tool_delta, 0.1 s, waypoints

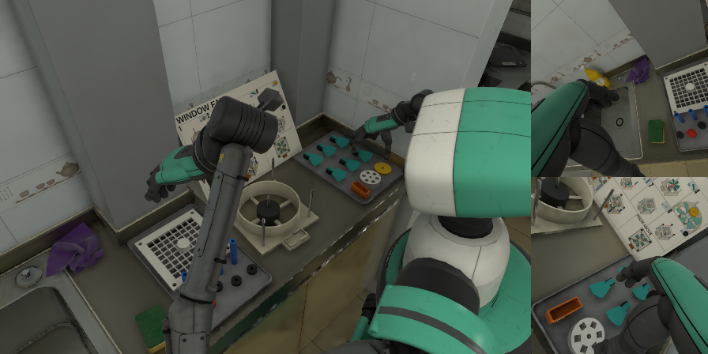R 327 793 960, 0 100 -1, -95 0 33, 86, tips 15 -3 124, 24 97 126, 6 97 126, -10 40 66, -22 39 59. L -108 472 446, 0 100 0, 87 0 -49, 96, tips 15 12 123, 21 -106 124, 4 -106 125, -13 -107 122, -28 -104 102. Base. Camera 1719, 0 69 73, 100 -1 0

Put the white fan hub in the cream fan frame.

R484481548500499497501t500499500i500500500m500500500r500500500l500500501 L500501500500500500500 B500500500
